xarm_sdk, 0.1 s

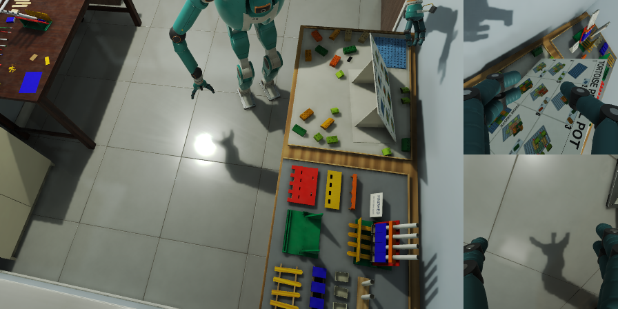R 73 -419 340, 0 -1 -100, 1 100 -1, 126, tips 0 -75 146, 12 74 147, -12 74 147. L 727 455 1104, 75 -21 -63, 17 -85 49, 47, tips 0 33 145, 12 -32 146, -12 -32 146. Base. Camera 1468 -487 2304, -41 5 -91, 33 94 -10
right.set_servo_cartesian([73.1, -418.6, 339.9, -179.6, 0.0, 179.6])
right.set_gripper_position(850)
right.move_thumb(0.0, -74.9, 145.6)
right.move_index(11.5, 73.7, 146.7)
right.move_middle(-11.5, 73.7, 146.7)
left.set_servo_cartesian([727.0, 455.2, 1104.4, 141.8, -37.2, 36.6])
left.set_gripper_position(320)
left.move_thumb(0.0, 32.8, 145.4)
left.move_index(11.5, -31.8, 146.5)
left.move_middle(-11.5, -31.8, 146.5)
base.move(0.0, 0.0, 0.0)

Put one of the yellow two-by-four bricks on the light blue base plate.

right.set_servo_cartesian([72.9, -418.6, 339.8, -179.6, 0.0, 179.6])
right.move_index(11.5, 73.6, 146.8)
right.move_middle(-11.5, 73.6, 146.8)
left.set_servo_cartesian([693.7, 441.6, 1085.0, 143.9, -35.1, 32.8])
left.set_gripper_position(274)
left.move_thumb(0.0, 30.8, 145.3)
left.move_index(11.5, -29.8, 146.5)
left.move_middle(-11.5, -29.8, 146.5)
base.move(0.2, -0.1, 0.0)
